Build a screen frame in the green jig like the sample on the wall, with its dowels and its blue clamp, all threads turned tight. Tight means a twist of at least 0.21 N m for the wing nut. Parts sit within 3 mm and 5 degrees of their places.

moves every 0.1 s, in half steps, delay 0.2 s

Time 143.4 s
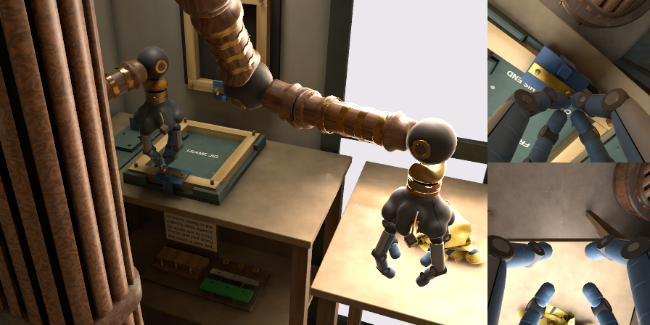C531 R580688459500600500463500593065t500458679i542500679m500542679r458500679e500618526 L440699585500600500459500409015t500517679i518500679m500483679r483500679e362640517

L499498498500406500500
L499498498499406498500
L498500501499406498500
L496500502500406500500
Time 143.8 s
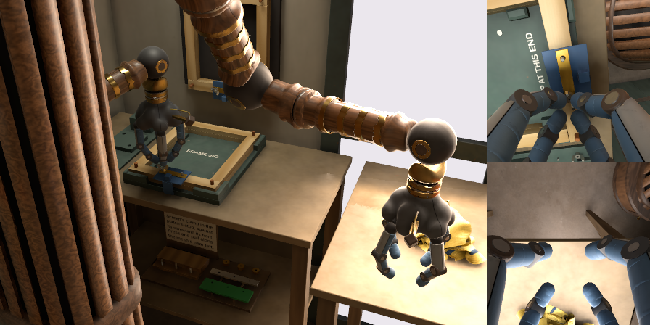C531 R580688459500600500463500593065t500458679i542500679m500542679r458500679e500618526 L441699585500600500531500405015t500517679i518500679m500483679r483500679e363641516

L497498499500406500500
L497498499500404500500
L497500499500404500500
L497500499500406500500
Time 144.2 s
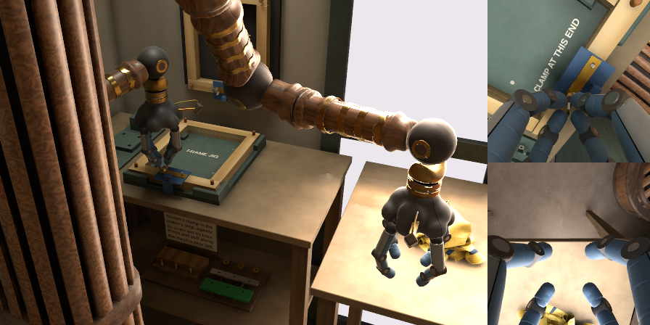C531 R580688459500600500463500593065t500458679i542500679m500542679r458500679e500618526 L440699585500600500586500449015t500517679i518500679m500483679r483500679e364641515

L499498498499406498500e498500501
L499504498499418498500
L497524499500468500500
L496540500502522499500
